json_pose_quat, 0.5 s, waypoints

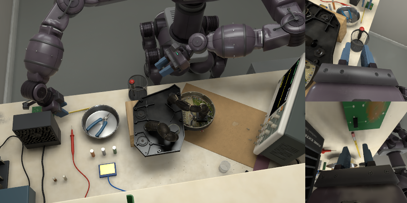R 610 -675 42, -4 37 -93, -99 -12 0, 35. L 557 -265 163, 24 -85 -46, -96 -26 -1, 30. Camera 1289 -452 1138, -51 11 -85, 17 99 3
{"right": {"position": [0.610, -0.675, 0.042], "rotation": [0.128, -0.734, 0.652, 0.142], "gripper": 0.035}, "left": {"position": [0.557, -0.265, 0.163], "rotation": [0.312, 0.679, -0.520, 0.413], "gripper": 0.030}}

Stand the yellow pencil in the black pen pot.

{"right": {"position": [0.610, -0.674, 0.029], "rotation": [0.128, -0.734, 0.652, 0.141]}, "left": {"position": [0.563, -0.137, 0.188], "rotation": [0.313, 0.680, -0.520, 0.412]}}
